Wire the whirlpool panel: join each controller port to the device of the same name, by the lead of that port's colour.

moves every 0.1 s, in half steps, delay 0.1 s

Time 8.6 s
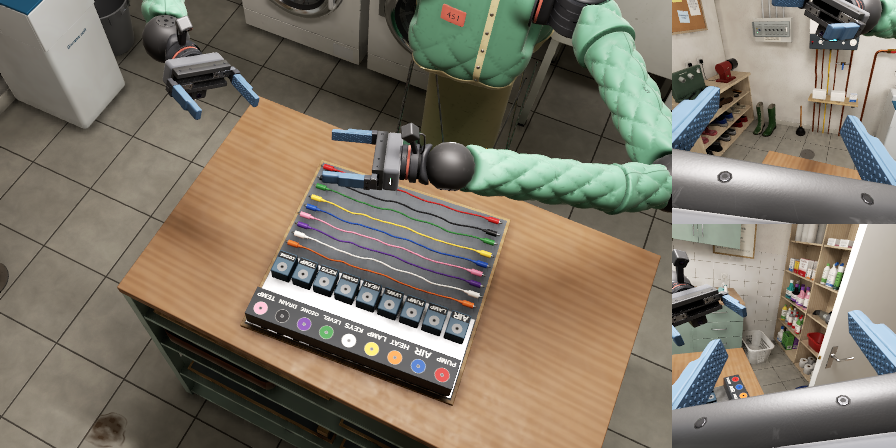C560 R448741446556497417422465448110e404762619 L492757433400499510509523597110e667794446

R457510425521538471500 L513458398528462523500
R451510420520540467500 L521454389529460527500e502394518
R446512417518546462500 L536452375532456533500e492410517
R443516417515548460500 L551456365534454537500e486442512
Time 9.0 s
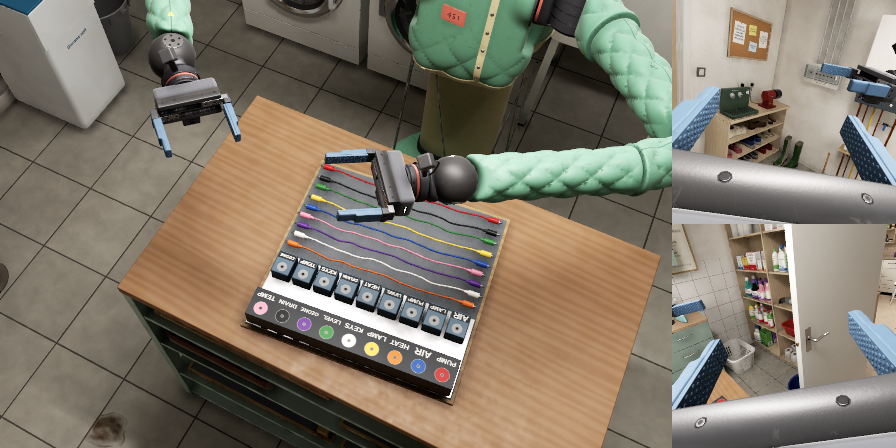C560 R438744429531500405405492469110e409751610 L494748410404481480480500598110e671773449

R442516419512552457500 L565456361533454541500e482468505
R442518425507552454500e525490411 L578458365532454545500e481498497
R444514434501554455500e518514410 L588464372530454547500e481518491
R447516448497550459500 L593482382531456543500e480524489
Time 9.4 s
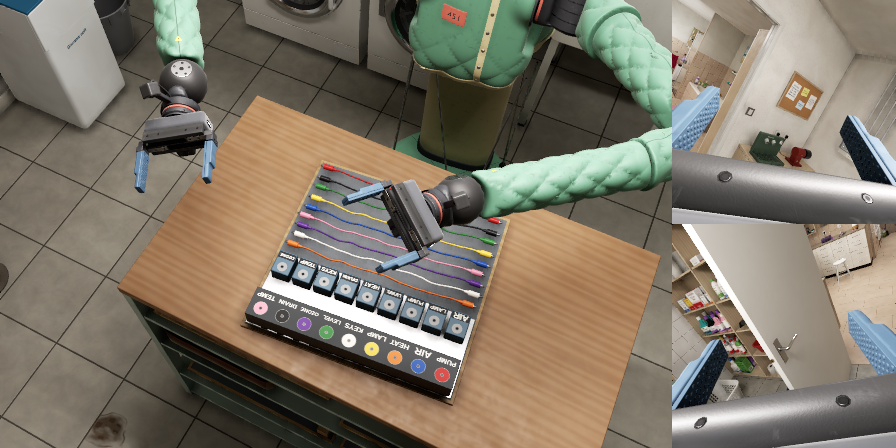C560 R426748412497503400403525504110e415743596 L508740382425463446455468583110e671764451

R453512459491546462500 L595502389534456537500e481522491
R462508470490540466500 L589540397543456524500e481510494
R471506479489534474500 L578578409554460509500e479496497
R480502484488530478500 L569604425561464502500e479490499
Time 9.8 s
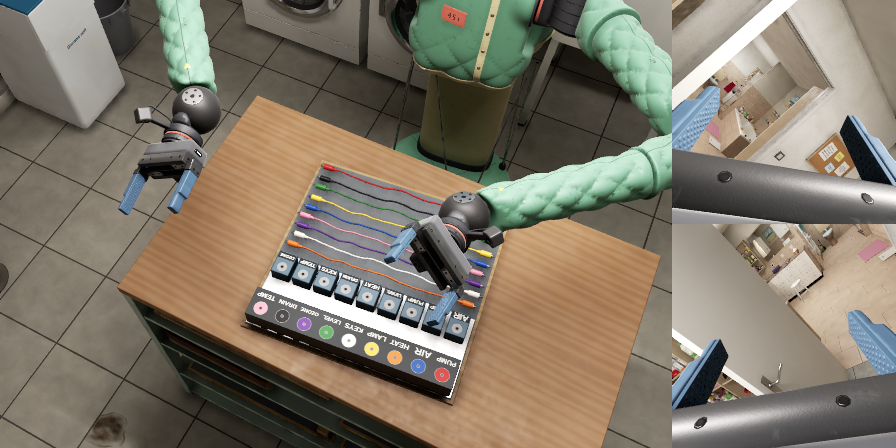C560 R415752403465503406420552531110e417750581 L527747356456474414443435549110e670765451

R484508488489528479500 L561616442566470499500e474492498
R486530492500528476500 L552624464569476496500e476496497
R486562498514528470500 L546626483569480496500e477502495
R493590505525528461500 L543628501571482497500e479508494
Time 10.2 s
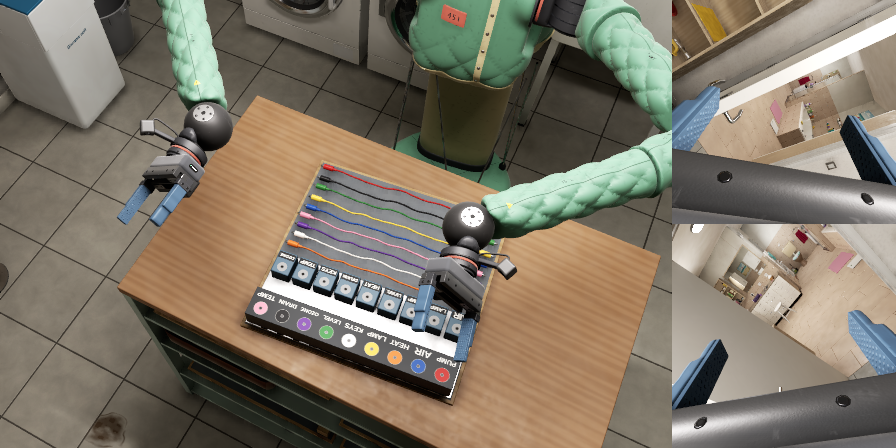C560 R411759401448511415439564546110e419751574 L538773347474518405436423503110e670762452

R503606511532528456500 L536622517572484499500
R523614519538524453500 L528612537572488499500
R538620527542522449500e525510444 L525608553571490500500
R557618533543520447500e525514444 L524598563568490500500
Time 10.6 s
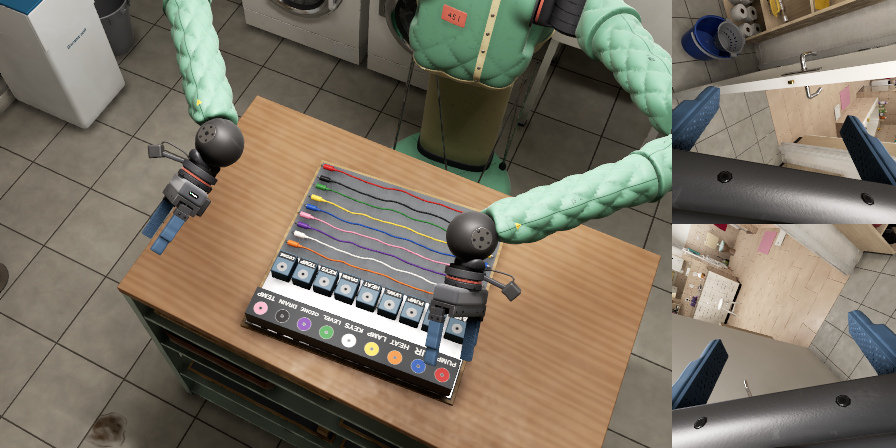C560 R413781403443544430467565568110e422751569 L544795352482558421437431464110e669764451

R572608540543516447500e520524445 L523582570567488502500
R590602545543516444500e519534444 L523570576565486500500
R595590544542516443500e519536444 L521554574559486500500
R602576545540518445500e520536443 L524544574555484499500
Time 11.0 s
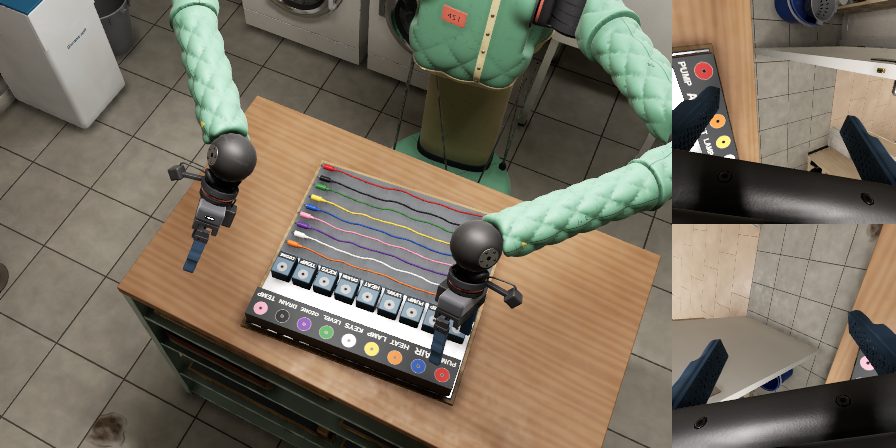C560 R431806412464584459503545589110e425754560 L548813368488590458443459429110e669770450

R602564548539518449500e520538443 L528534570552482496500
R595546544537518457500e523534442 L531522558544480494500
R579534538531520466500e523530448 L533514544535480492500
R562524533527520476500 L535508533526482489500
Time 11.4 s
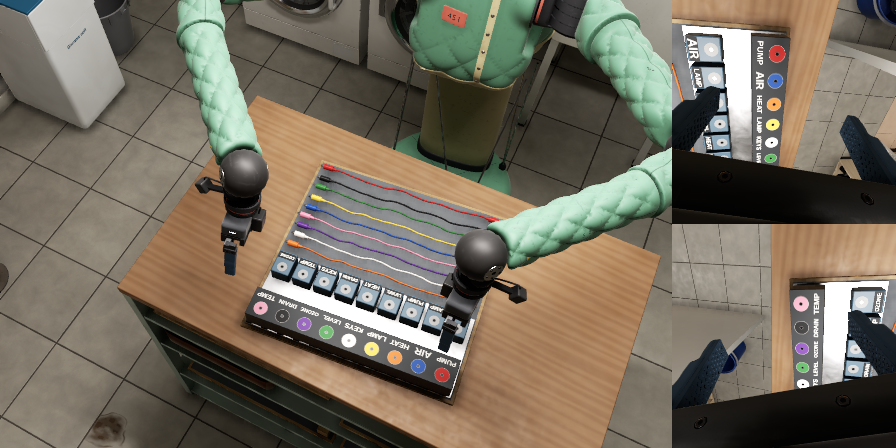C560 R450817421490599487526516595110e427759553 L554819380495599487453486413110e669772449

R545518528524518486500 L533504523519484488500
R528508520517514494500 L529500513514486488500e473496497
R518504513513510498500 L526498507507490490500e474486498
R506500508507506501500 L514496505503494494500e477492498
